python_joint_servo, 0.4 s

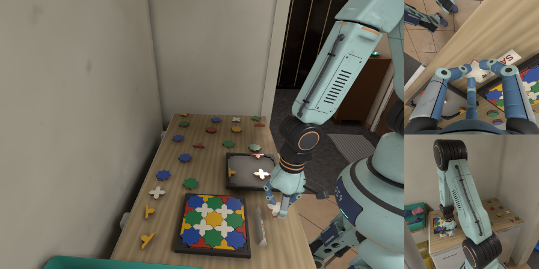R joints -14 23 136 -2 18 -2, 327 86 66, 0 1 -100, 96 30 0, 22, tips 0 -9 146, 21 12 146, -21 12 147. Torso joints 320. Base. Camera 513 549 591, 8 -85 -52, -100 -8 -1
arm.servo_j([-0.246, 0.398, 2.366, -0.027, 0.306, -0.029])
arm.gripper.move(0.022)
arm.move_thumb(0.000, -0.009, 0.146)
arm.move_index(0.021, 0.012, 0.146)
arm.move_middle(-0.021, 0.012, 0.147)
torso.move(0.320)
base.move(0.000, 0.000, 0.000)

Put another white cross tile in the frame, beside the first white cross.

arm.servo_j([0.032, 0.392, 2.374, 0.009, 0.300, -0.535])
arm.gripper.move(0.007)
arm.move_thumb(0.000, -0.005, 0.144)
arm.move_index(0.015, 0.009, 0.144)
arm.move_middle(-0.014, 0.008, 0.144)
